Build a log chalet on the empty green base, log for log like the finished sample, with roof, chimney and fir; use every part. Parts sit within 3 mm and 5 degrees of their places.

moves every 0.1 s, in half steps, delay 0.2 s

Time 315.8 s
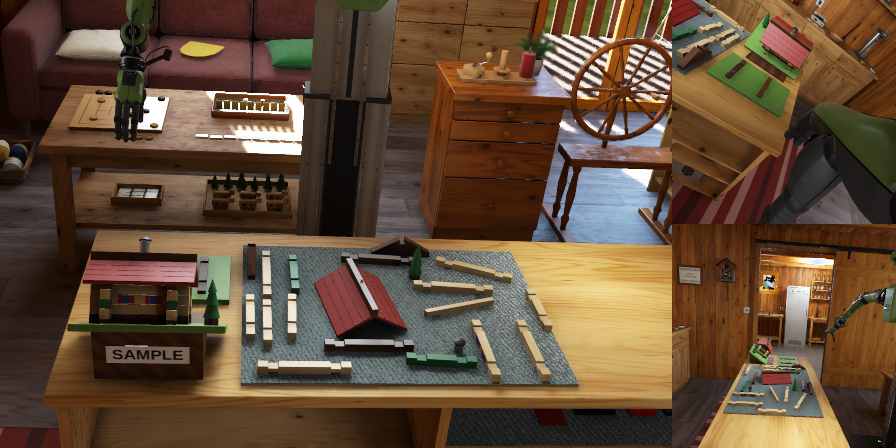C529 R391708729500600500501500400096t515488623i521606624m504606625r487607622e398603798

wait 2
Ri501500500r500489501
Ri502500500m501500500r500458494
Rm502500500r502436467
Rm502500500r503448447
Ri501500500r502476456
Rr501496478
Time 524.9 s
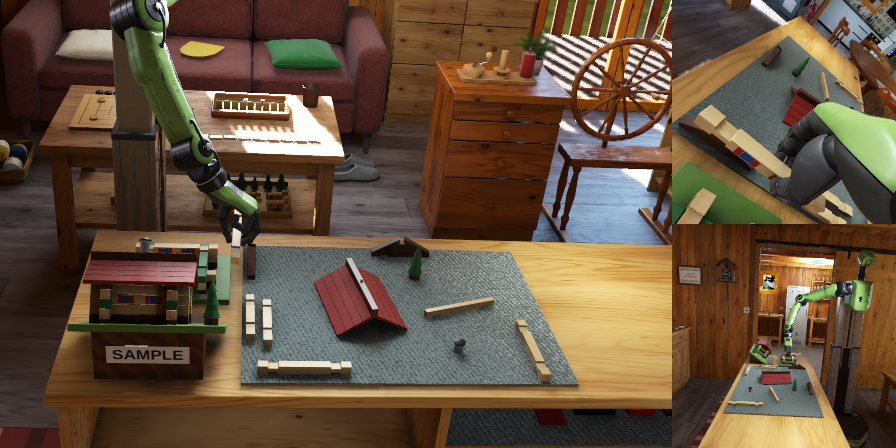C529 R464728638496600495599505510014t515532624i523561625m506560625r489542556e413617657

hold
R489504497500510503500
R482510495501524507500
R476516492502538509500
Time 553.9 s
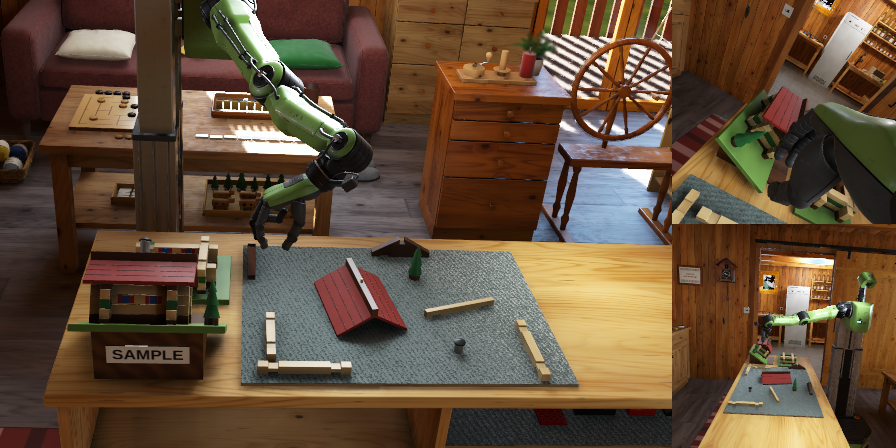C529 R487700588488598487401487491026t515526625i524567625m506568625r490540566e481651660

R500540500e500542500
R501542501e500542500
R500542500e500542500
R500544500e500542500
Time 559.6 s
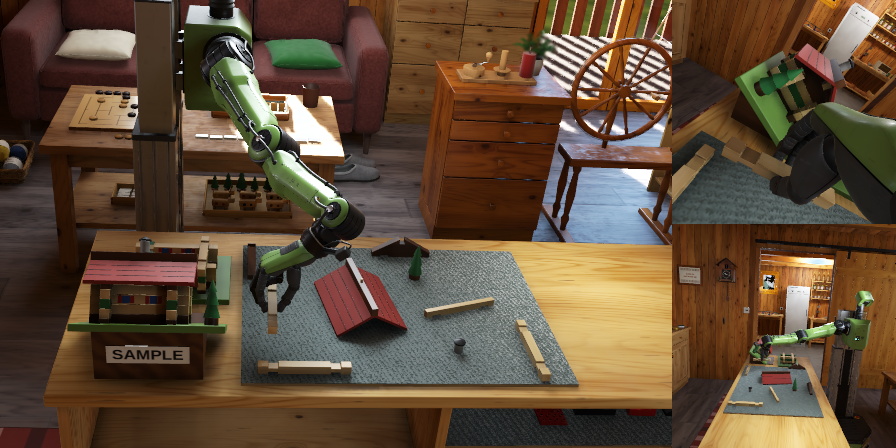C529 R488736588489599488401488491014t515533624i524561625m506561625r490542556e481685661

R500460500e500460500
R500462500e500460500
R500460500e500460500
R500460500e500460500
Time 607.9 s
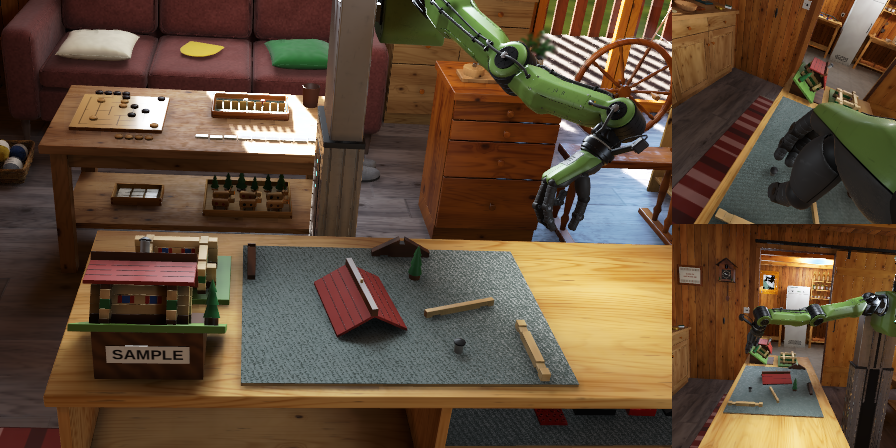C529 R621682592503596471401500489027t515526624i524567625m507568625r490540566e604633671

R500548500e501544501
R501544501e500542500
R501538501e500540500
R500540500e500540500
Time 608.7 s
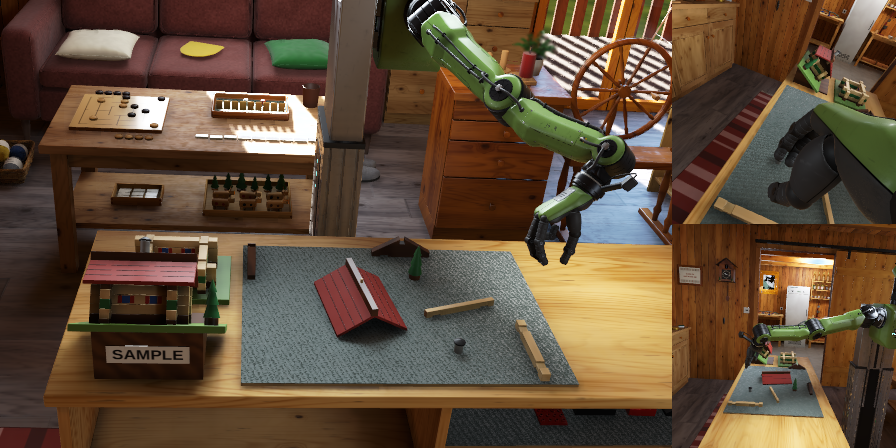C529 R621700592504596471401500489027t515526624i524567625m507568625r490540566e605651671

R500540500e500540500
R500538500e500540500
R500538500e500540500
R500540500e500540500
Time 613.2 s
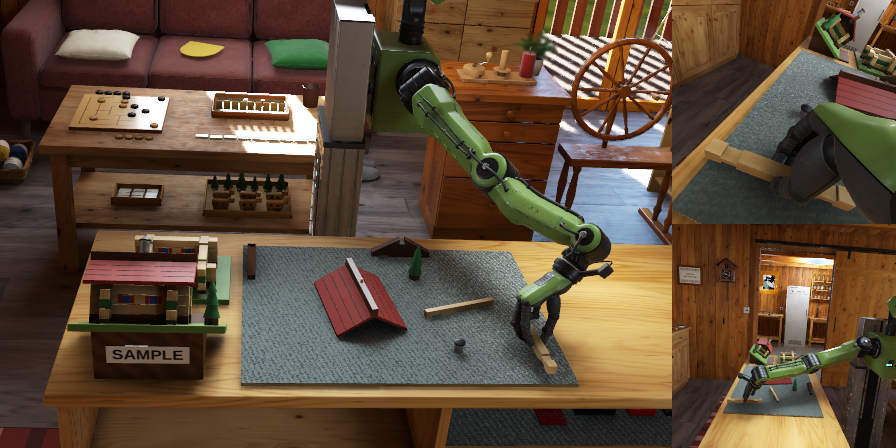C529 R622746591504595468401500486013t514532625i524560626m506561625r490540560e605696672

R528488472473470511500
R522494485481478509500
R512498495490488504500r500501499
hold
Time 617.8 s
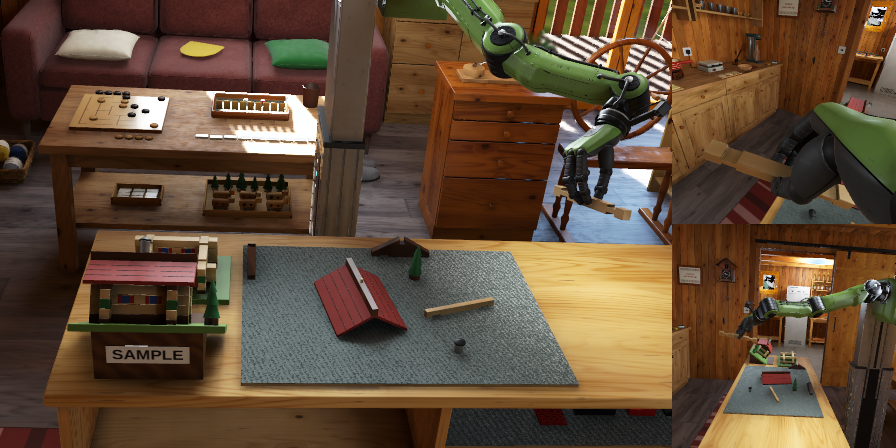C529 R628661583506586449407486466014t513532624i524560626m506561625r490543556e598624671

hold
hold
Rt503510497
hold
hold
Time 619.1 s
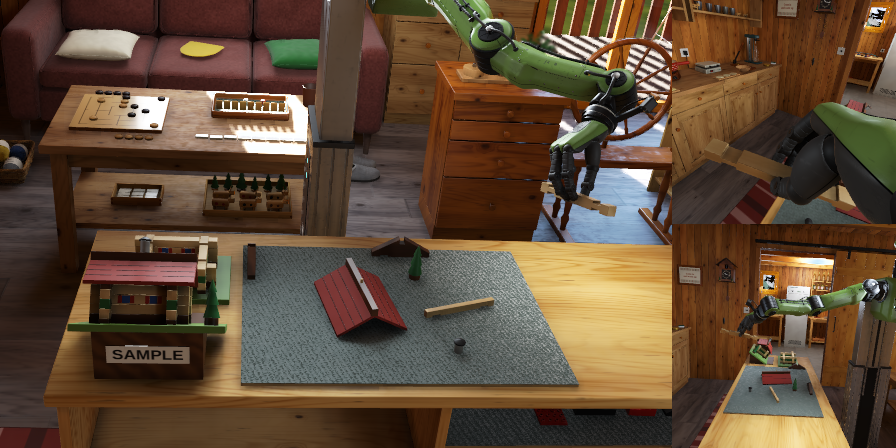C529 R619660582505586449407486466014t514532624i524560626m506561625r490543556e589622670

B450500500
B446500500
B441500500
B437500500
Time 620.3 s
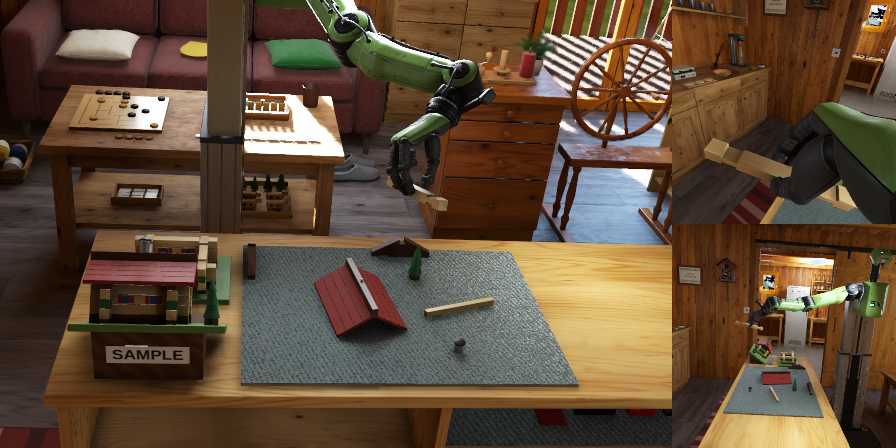C529 R544660576505586449407486466014t514532624i524560626m506561625r490543556e514622664

B425500500
B427500500
B428500500
B431500500
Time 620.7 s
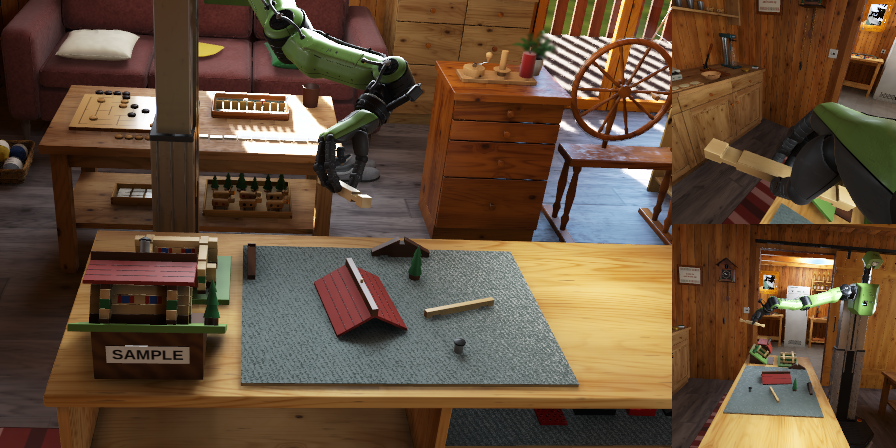C529 R512660573506586449407486466014t514532624i524560626m506561625r490543556e483622661

B433500500
B437500500
Rm500495498 B441500500
B445500500
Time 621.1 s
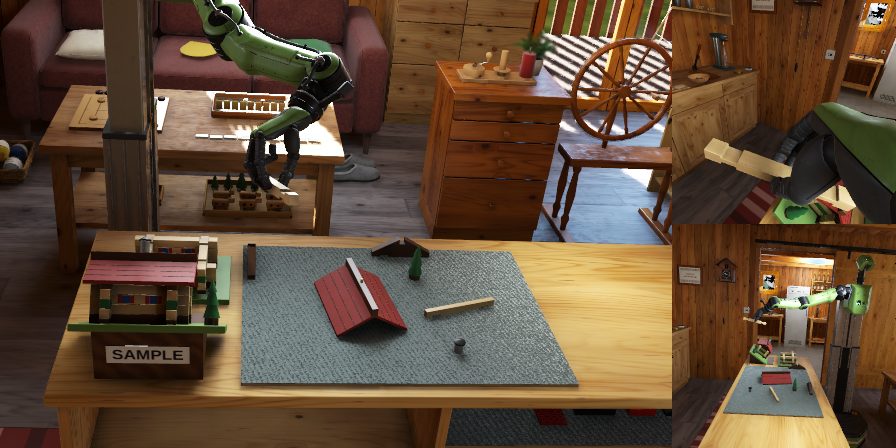C529 R483660571506586449407486466014t514532624i524560626m506561625r490543556e453622658

B450500501
B455500501
B461500500
B466500500
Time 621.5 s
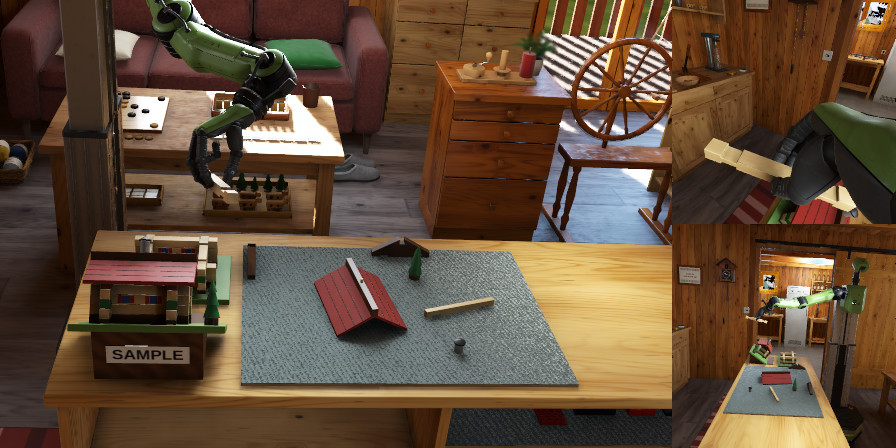C529 R459660569506586449407486466014t514532624i524560626m506561625r490543556e430622656

B472500500
B479500500
B485500500
B491500500
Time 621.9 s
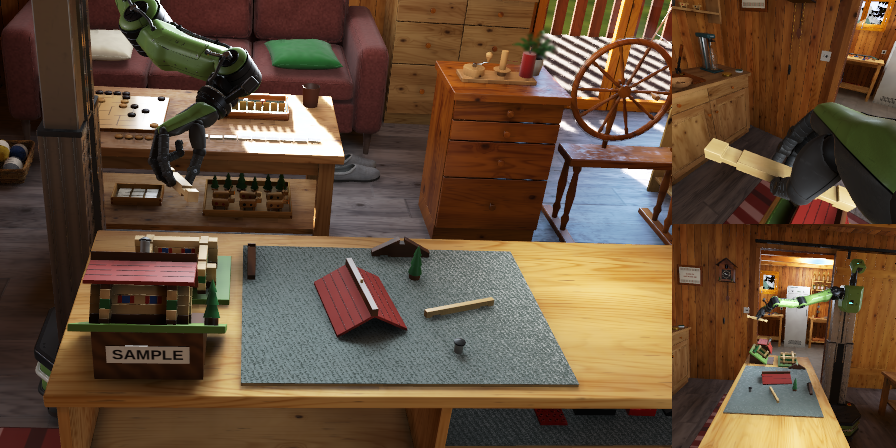C529 R446660568506586449407486466014t514532624i524560626m506561625r490543556e415622655

hold
hold
hold
hold
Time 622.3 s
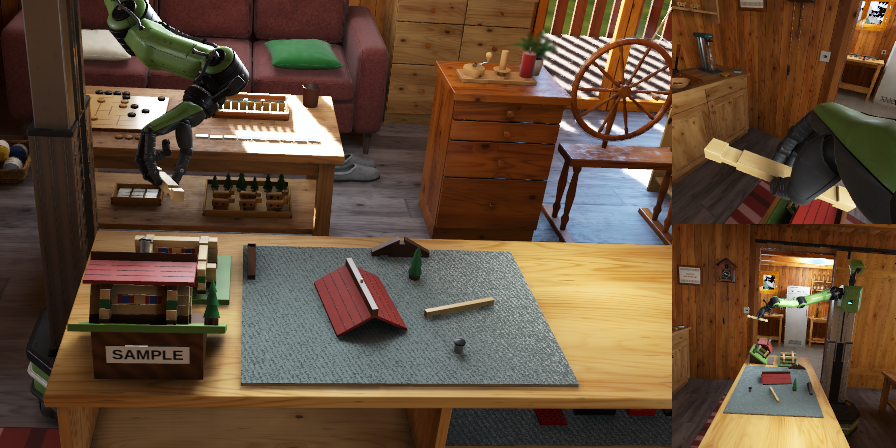C529 R440660567506586449407486466014t514532624i524560626m506561625r490543556e411622655

hold
R500494494491494502500
R506490489483486508500
R516488488475476512500
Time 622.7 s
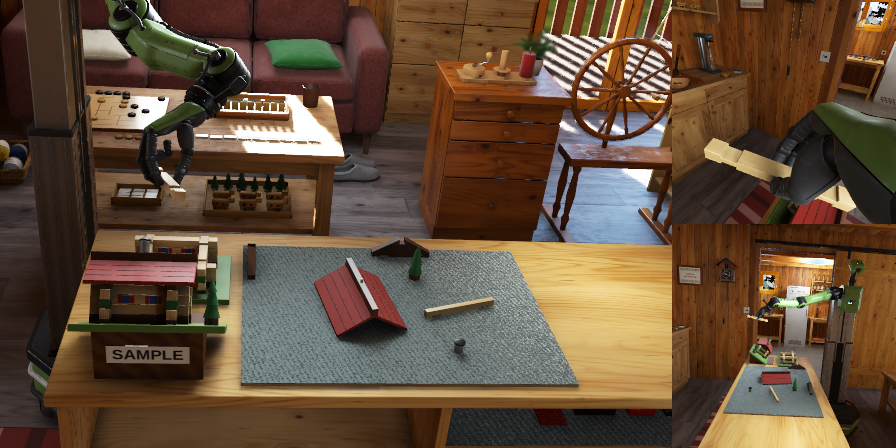C529 R441660567506586449407486466014t514532624i524560626m506561625r490543556e411622655

R523492493472470514500
R528500504474464516500
R535512517478460517500
R538528530482456519500
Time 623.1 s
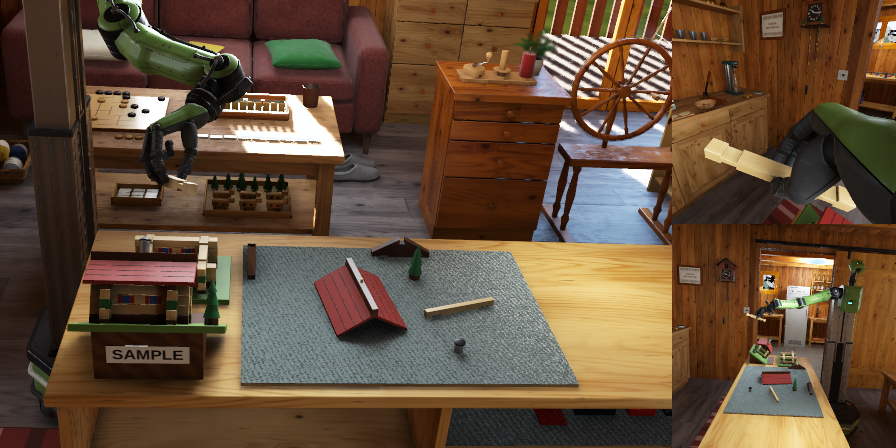C529 R444658565508577437414473456014t514532624i524560626m506561625r490543556e404624653

R537542544486452518500t501512497i499493498m500494497
R534564561493450520500t501510497i499494498m500495497
R525580575502450520500t501512497i499493498
R510590583508452520500t502513497m499494498
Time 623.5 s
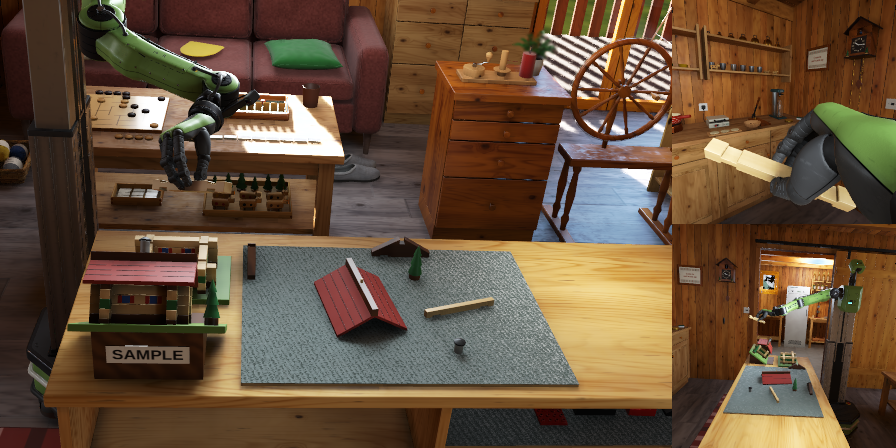C529 R452663570520570431436455437014t514532624i524560626m506561625r490543556e393625651

R497594583513456520500t502514496
R485594584517462519500i498493498
R475592585520468517500m500494497
R465588586523472517500
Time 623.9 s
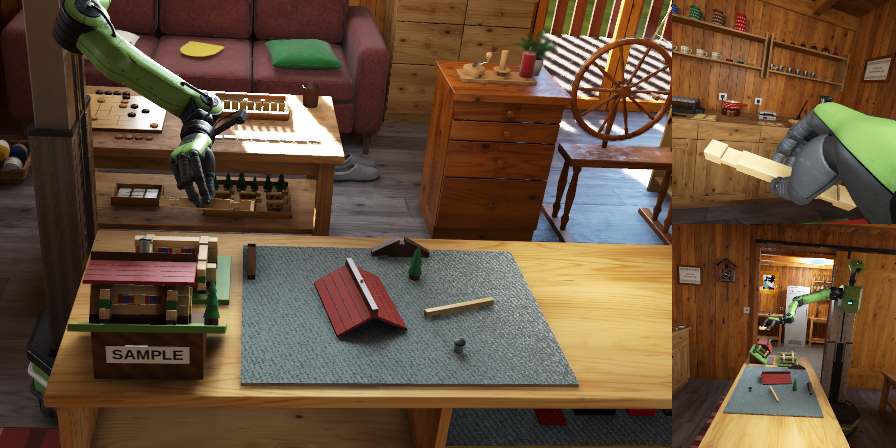C529 R454680588531576443469451419013t514532625i524560626m506561625r490543556e384621649

R458586584523474517500
R448582585526476517500
R442578582528480516500
R440574579529484514500
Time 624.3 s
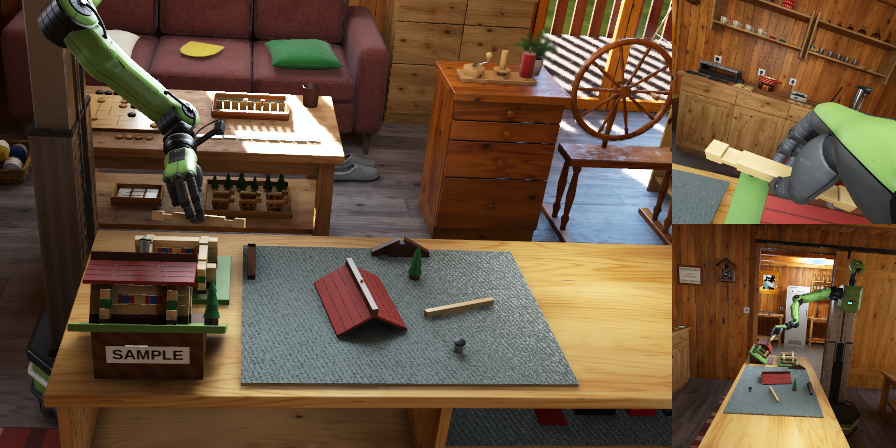C529 R447699606532587462493462408013t514532624i523560626m507560625r490543556e379618648

R441570572529486511500
R455568552530492503500
R472566528527498497500
R484572512523504493500
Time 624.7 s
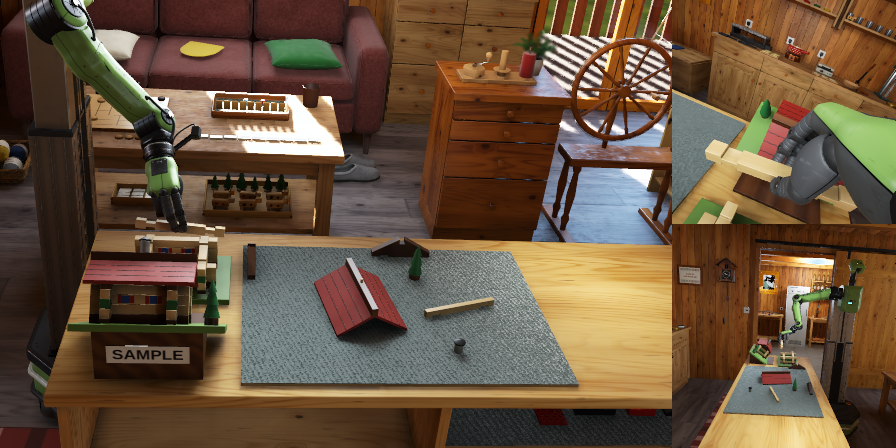C529 R435714623527595484508481402013t514532624i523560626m507560625r490543556e373618649

R491574502519508491500
R499558499512506492500
R501536499506502497500
R503516500
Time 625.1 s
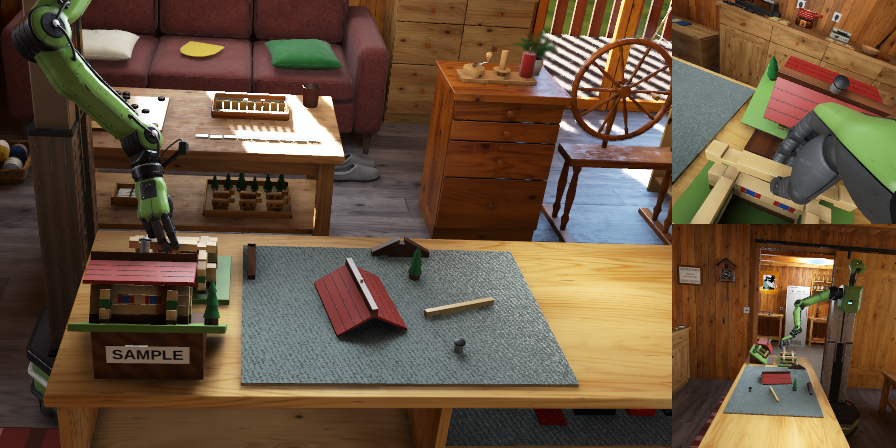C529 R431727628530595499507497400013t514532624i523560626m507560625r490543556e363632655

Rt501509497i499494498m500496498
hold
hold
Rt502510498
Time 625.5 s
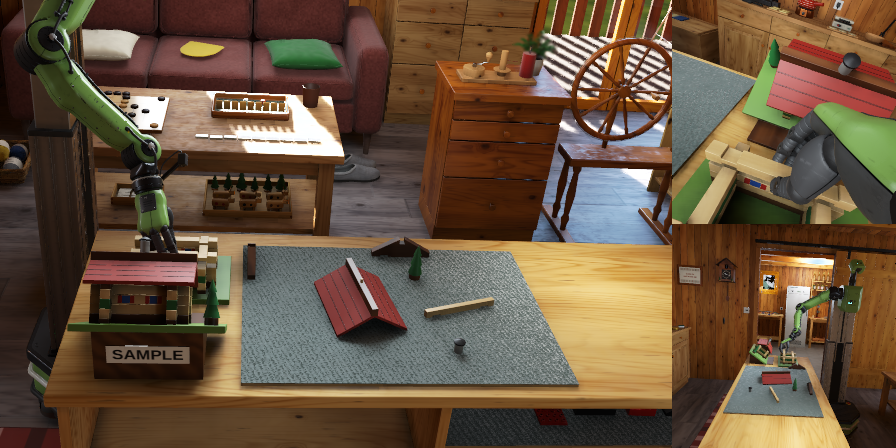C529 R432734628532595502506500400013t514532624i523560626m507561625r490543556e362638659

R499500501
R497500500504500496500
R494502497509502492500
R494506497
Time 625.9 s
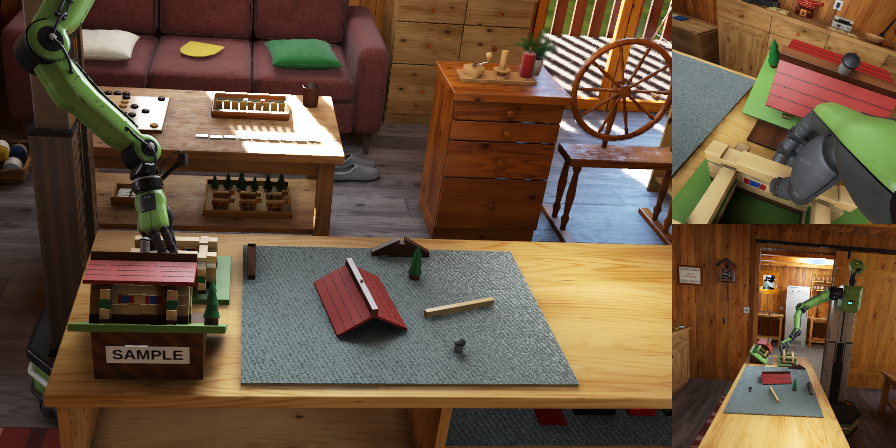C529 R432734628532595502506501400014t514531625i523559626m507560624r490543556e362638659

R499508499
R503510500
R501510501
R500508500
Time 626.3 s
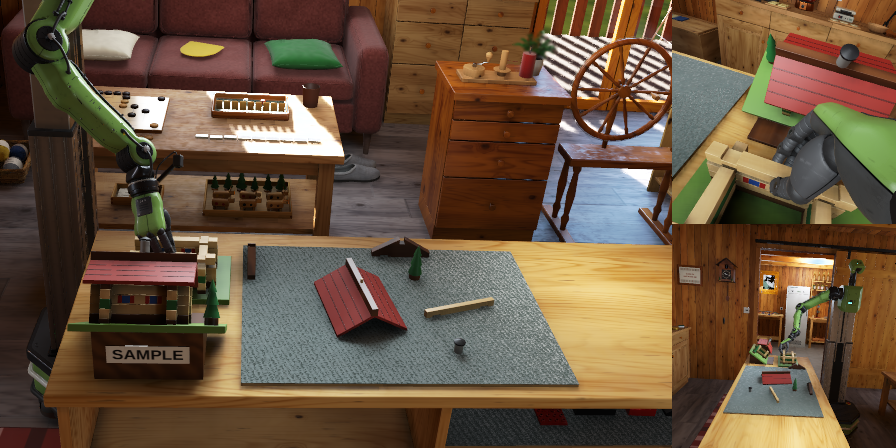C529 R431735627536593506505504400014t514531625i523559626m507560624r490543556e361637659

R501508499501498499500
hold
hold
Rt501512497m499496499
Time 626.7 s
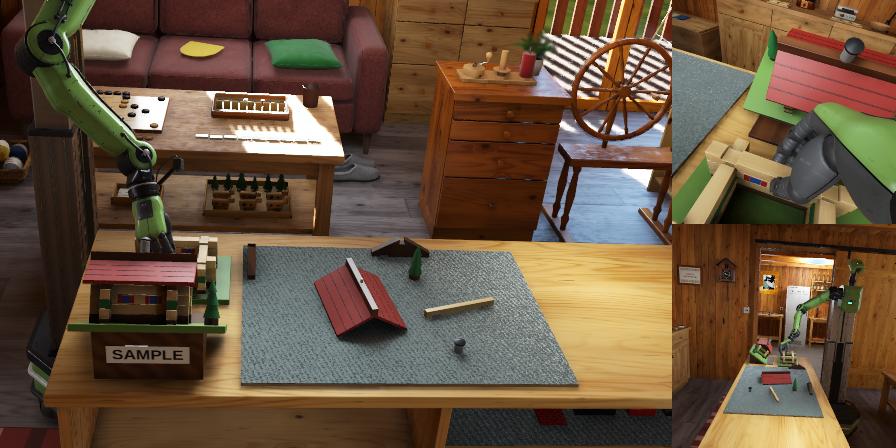C529 R431737627536593506506505400014t514531625i523559626m507560624r490543556e361640660

Rt501511497i500495498m499497499
Rt501508498i500496499
Rt500503500i500499500m500499500
Rt500499500i499501500m501501500
Rt500498500i499502500m501502500
Rt500497500i499503500m501503500
Rt500497500i500503500m500503500
Ri500503500m500501500
Rt501500499r500498504
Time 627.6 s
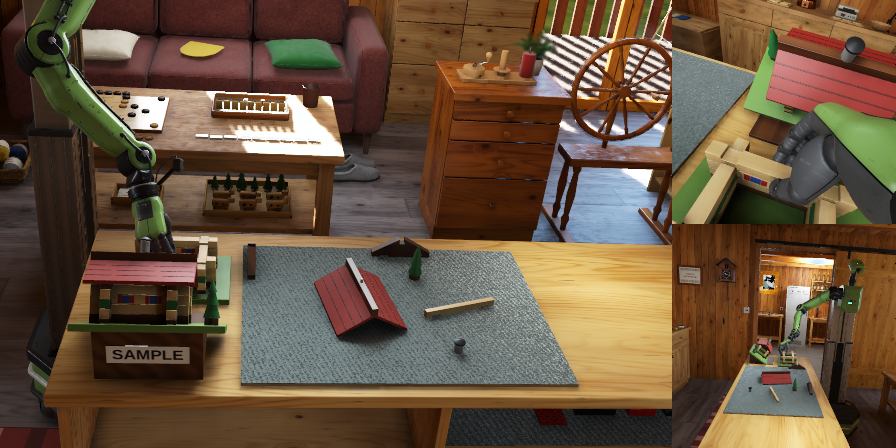C529 R431737627536593507506505400017t514529625i523561626m507562625r490543556e361640660

R499498501t501499499i501504499m499503500r500497506
R499486501t501498500m499504501r500497507
R500470500497498500500t500498500r500499506
R501450499493492507500i500501500r500500504
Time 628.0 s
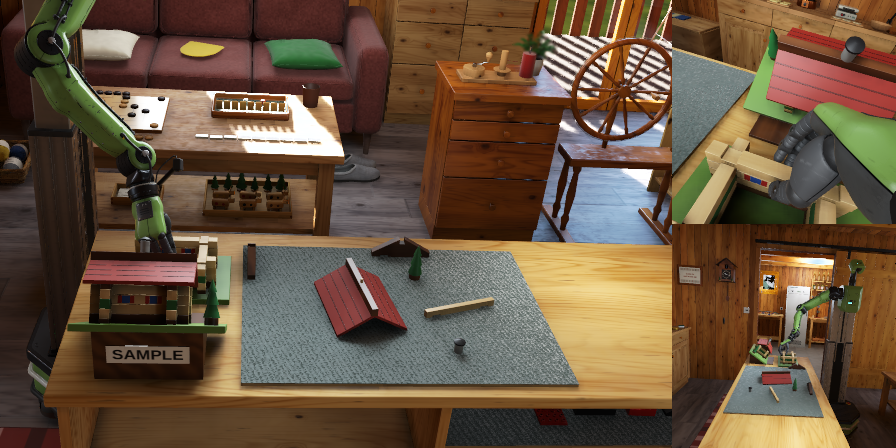C529 R431737627536593507506505400022t515527624i523565626m507564625r490541559e361640660

R503438503487484512500
R506440513483472520500r500500501
R507448523482462527500
R506460530482460530500
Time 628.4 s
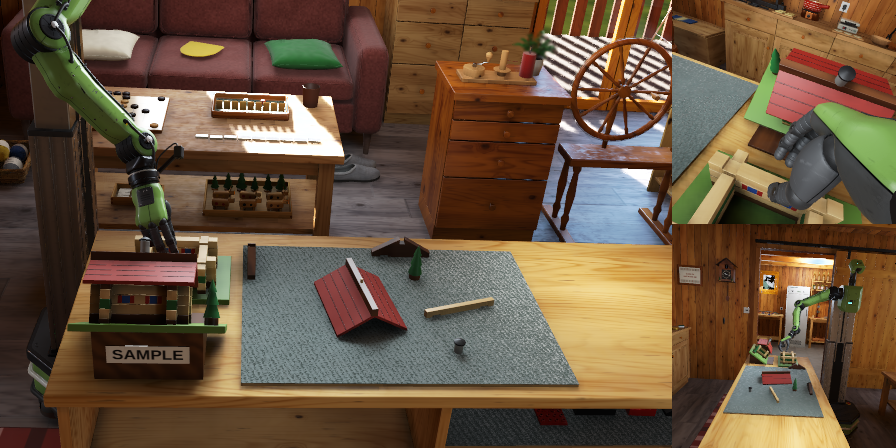C529 R431728627531595504511500401027t515526624i524568625m506568625r490540565e364628653

R503470533484462528500
R500482527489472521500
R499490520494482514500
R498496510
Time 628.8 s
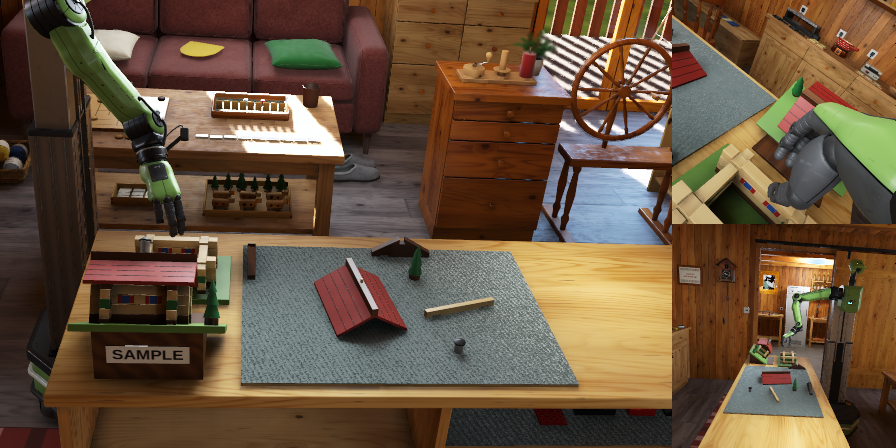C529 R432719632512599497538492408027t515526624i524568625m506568625r490540566e376613647

hold
R500500500500500500500
hold
hold
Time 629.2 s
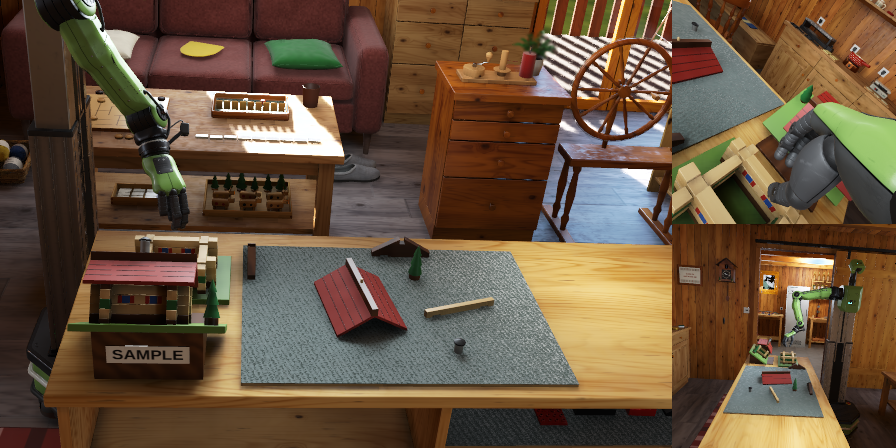C529 R432718635506600495546492412027t515526624i524568625m506568625r490540566e379610646

hold
hold
R499498499
R500498497
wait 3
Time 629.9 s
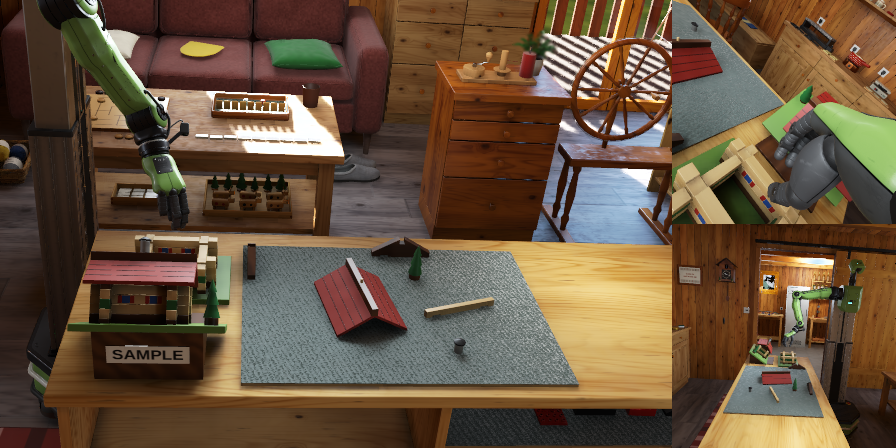C529 R432718635506600495546492412027t515526624i524568625m506568625r490540566e380609646

B504500500
B515500501
B530500501
B544500501
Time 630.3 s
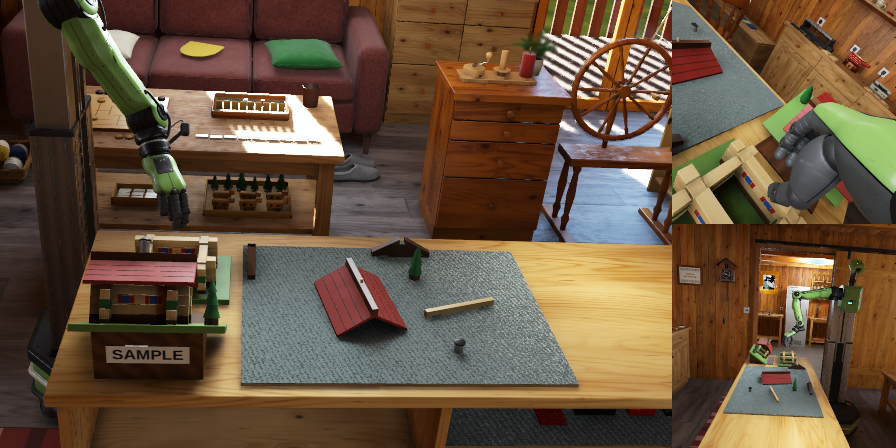C529 R432717635507600495546492412027t515526624i524568625m506568625r490540566e381609646

B554500502
B558500502
B557500502
B551500502
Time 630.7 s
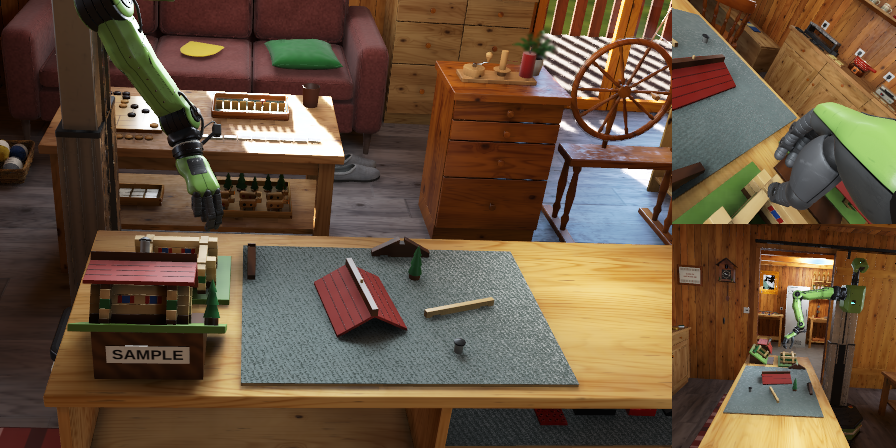C529 R449718636507600495547492412027t515526624i524568625m506568625r490540566e397609648

B540500502
B525500501
hold
hold
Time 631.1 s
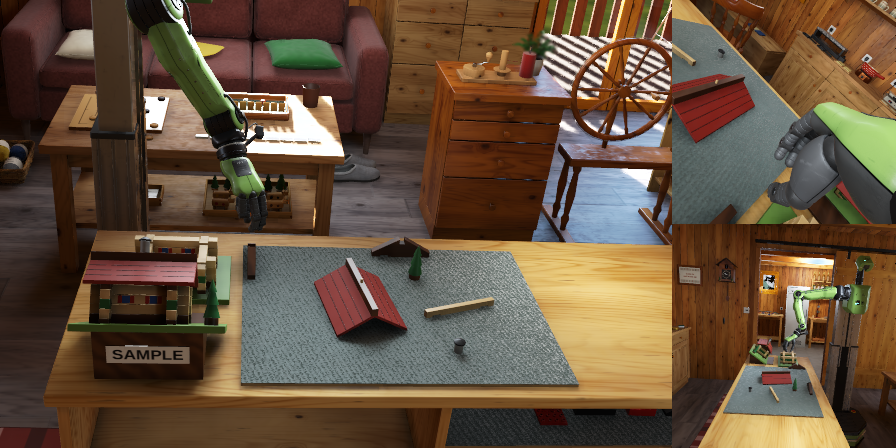C529 R473718639506600495547492412027t515526624i524568625m506568625r490540566e420609650

hold
hold
hold
hold
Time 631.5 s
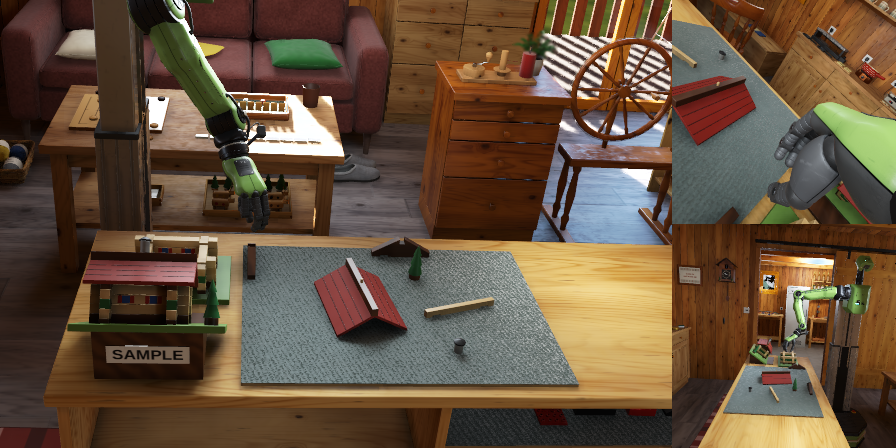C529 R473717639507600495547492412027t515526624i524568625m506568625r490540566e422609650

hold
hold
R494504505501492504500
R495512513501480510500
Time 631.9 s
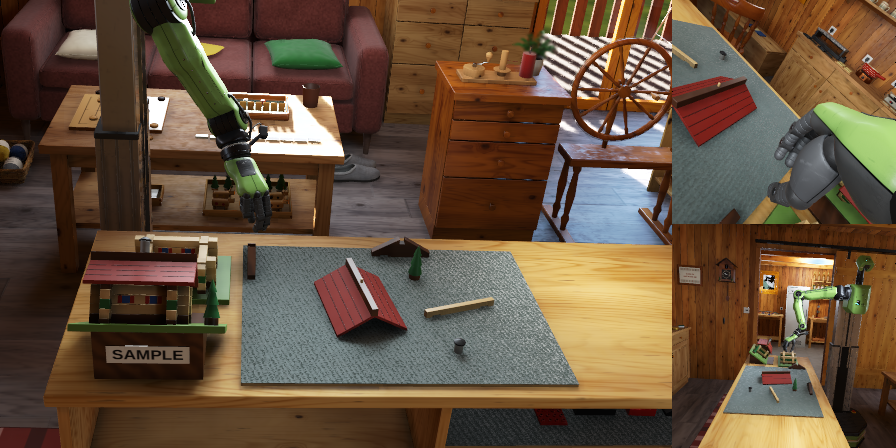C529 R474718639506600495547492412027t515526624i524568625m506568625r490540566e422609650

R493522520501468518500
R492526526500456521500
R489530532502446523500
R488530535500440521500
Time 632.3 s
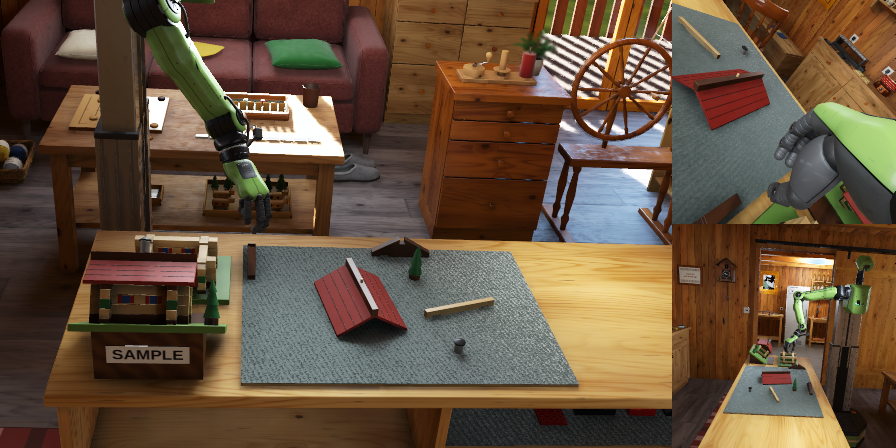C529 R472721642498600495562498421027t515526624i524568625m506568625r490540566e419611651

R491530535498436518500
R495530537495434513500
R498532537494434508500
R501530537493436504500
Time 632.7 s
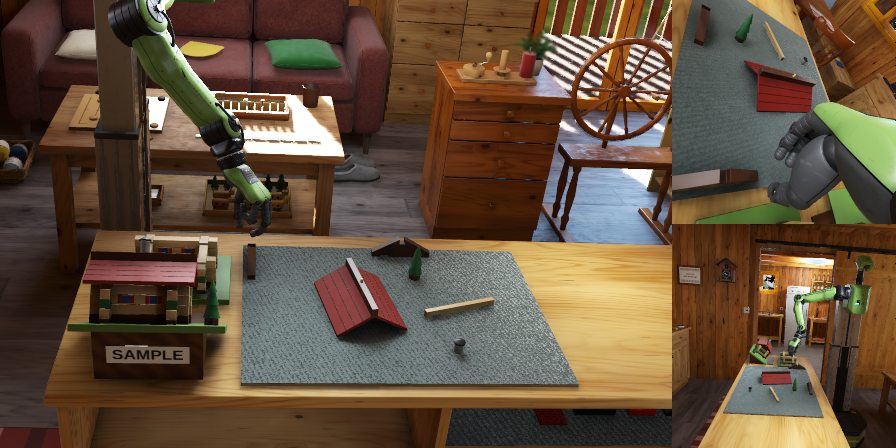C529 R469727649486599491589508456027t515526624i524568625m506568625r490540566e412617652

R503530536490440498500
R507532531489448494500
R506530524493466493500
R505526517496484493500
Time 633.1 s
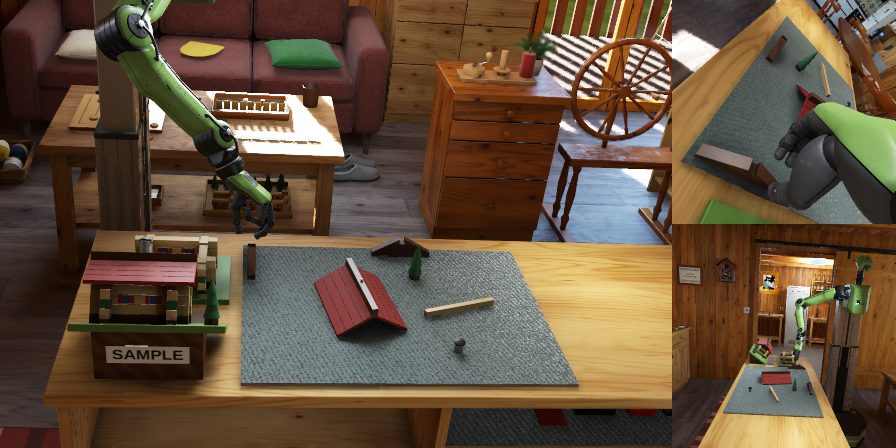C529 R470733656492597479600508498027t515526624i524568625m506568625r490540566e404627657

R502516509499494496500
hold
hold
R500516500499500499500
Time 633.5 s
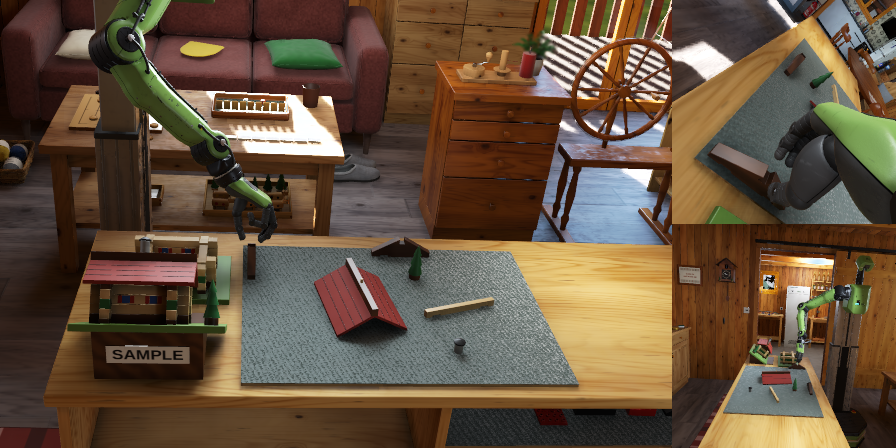C529 R471738659499597476599504510027t515526624i524568625m506568625r490540566e399635663

R500532500496500496500
R499540501496502496500
R500538500496502496500
R501532501
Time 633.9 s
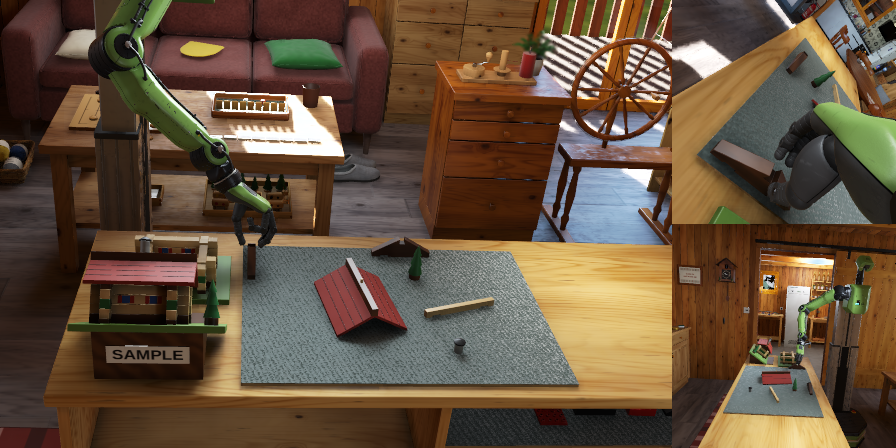C529 R471742659500597475600502510027t515526624i524568625m506568625r490540566e397640666

R501524501499500499500t500504500i500497500m500495500
R500512500499500499500t500505500i500496500
R500504500m500494500
Rt500504500i500496500m500494500
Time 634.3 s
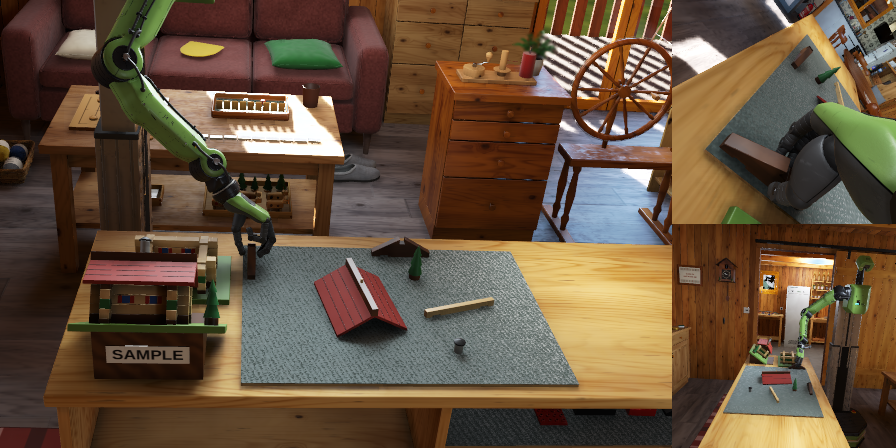C529 R471748659502596473600500509024t515527624i524566625m506565626r490540566e396648672

Rt500504500i500496500m500494500
Rt500499500i500496500m500499499
Ri500496500
Rt500503499i500501500m500497499
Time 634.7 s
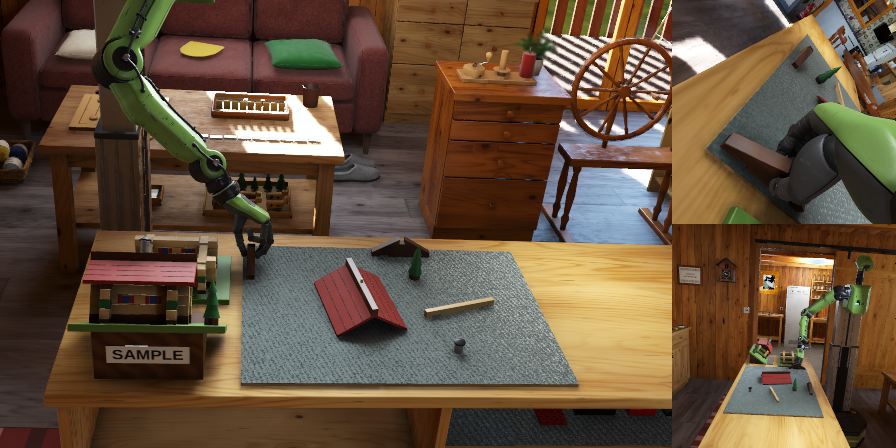C529 R471748659502596473600500509016t515530625i524562625m506560626r490540566e396648672

Rt501509498i500499500m500495499
Rt501514497i499497499m500493498r500500497
R500498500t501515496i499494498m500492497
R500486500501500501500r500500497
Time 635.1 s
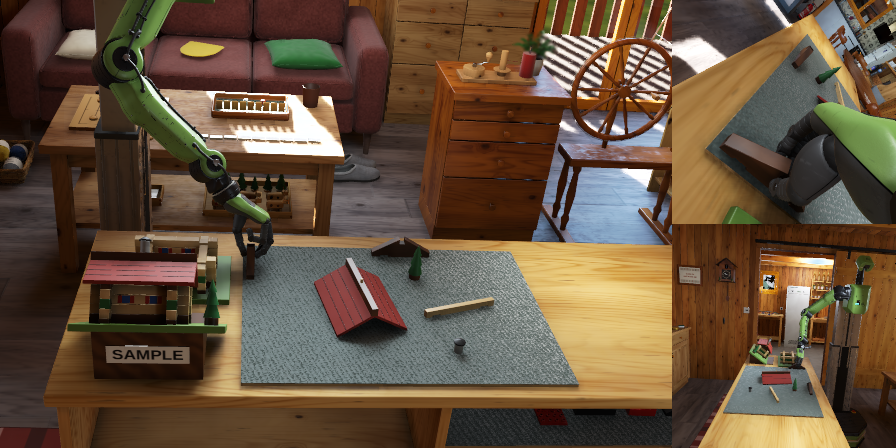C529 R471748659502596473600500509015t515531624i524561625m506560626r490540566e396648672

R501468499503500503500r500500497
R500448492500496506500
R502434482498494510500m499491496r500500497
R510420461492494515500
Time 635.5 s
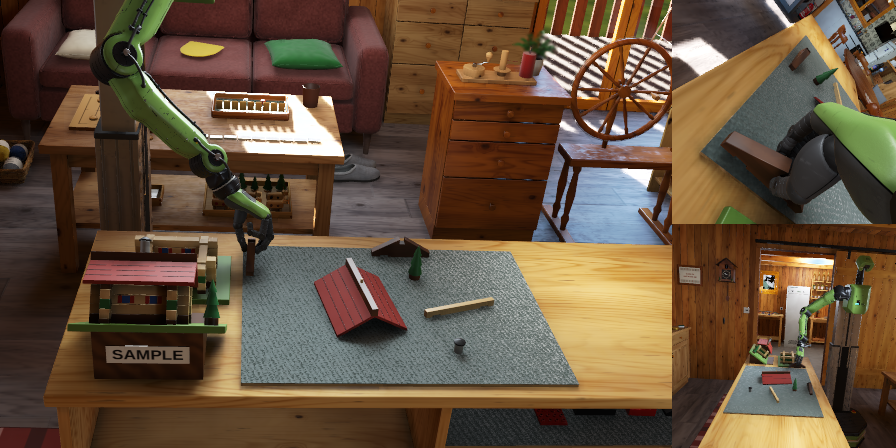C529 R471744659501597474600502509013t515532624i524560625m507560626r490540561e396645669

R523416442486494518500r500501497
R540418442482496519500
R550428454482500516500
R545446472485502511500r500501498
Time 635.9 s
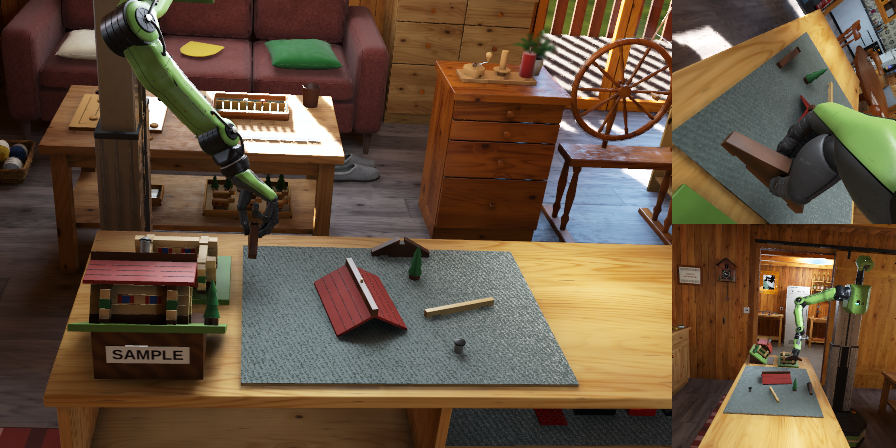C529 R474728649492594467598513513013t515532624i524560625m506559626r490541558e408623655

R532466487488502505500
R516482497
R504494499r500501499
R499500499499500501500
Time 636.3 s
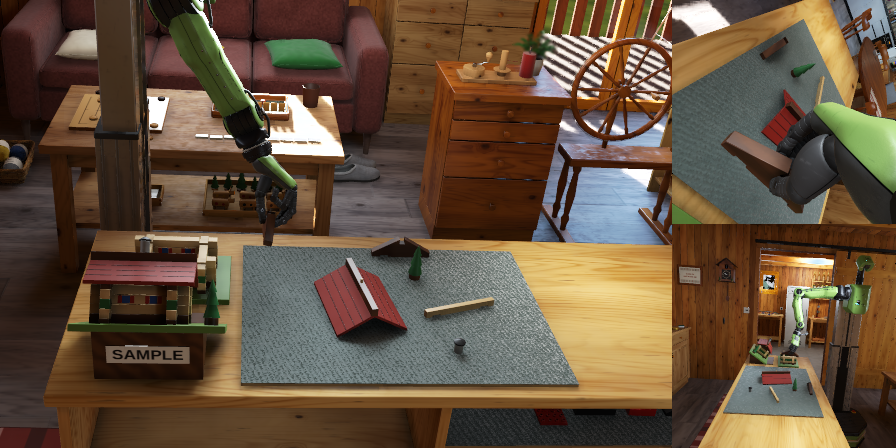C529 R482718644485590458597521510013t515532624i524560625m506559626r490542556e430605650

hold
R503500500
hold
B499500500
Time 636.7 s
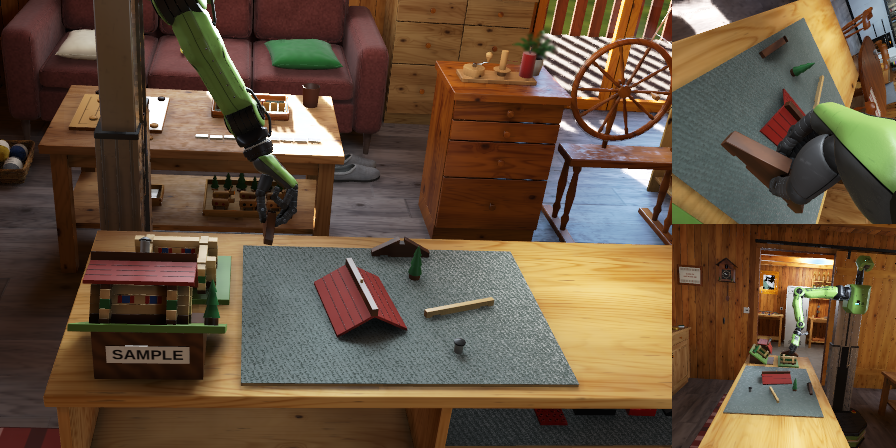C529 R482717643485589457597522510013t515532624i524560625m506559626r490543555e432604650

B491500500
B477500500
B461500499
B450500499
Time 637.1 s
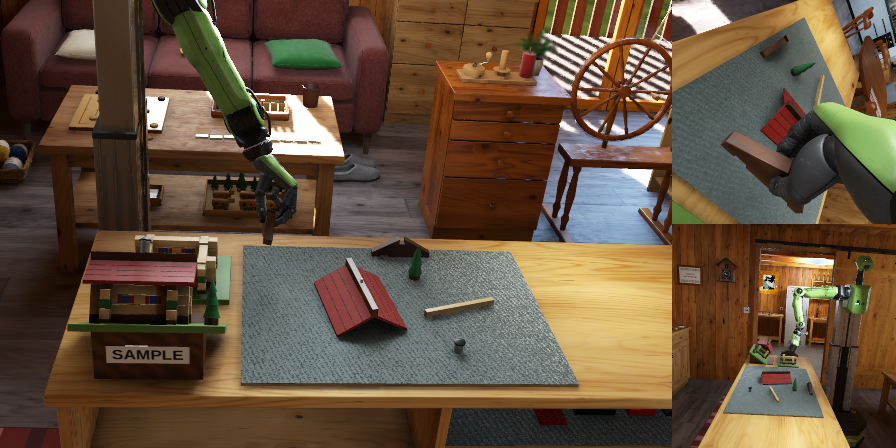C529 R481718643484589457597522510013t515532624i524560625m506559626r490543555e431604650

B445500499
B448500499
B457500499
B470500499
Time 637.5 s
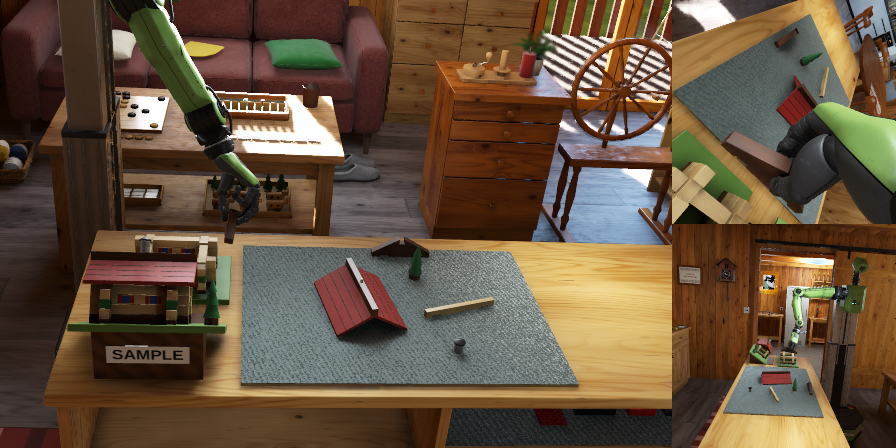C529 R462717641485589457597522510013t515532624i524560625m506559626r490543555e413604648

hold
hold
hold
hold
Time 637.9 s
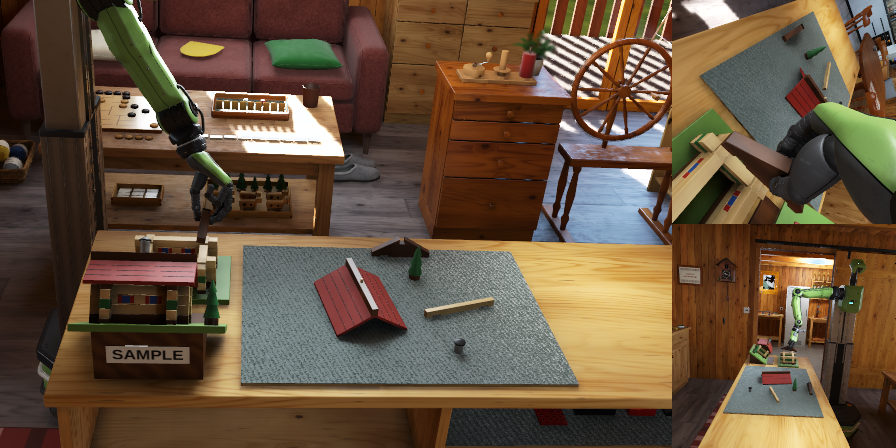C529 R447717640485589458597521510013t515532624i524560625m506559626r490543555e398604647

hold
hold
hold
Ri499496499m499490496
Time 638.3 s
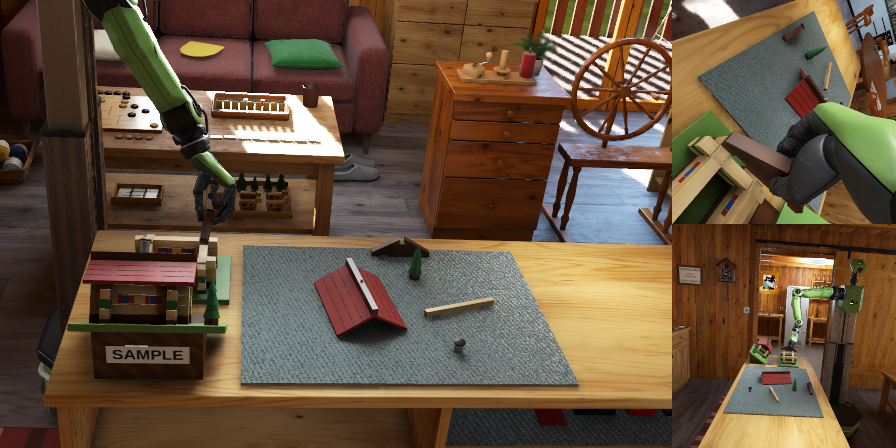C529 R449717640484589457597522510013t515532624i524560625m506559626r490543555e399604647

hold
hold
hold
R496506498506500497500
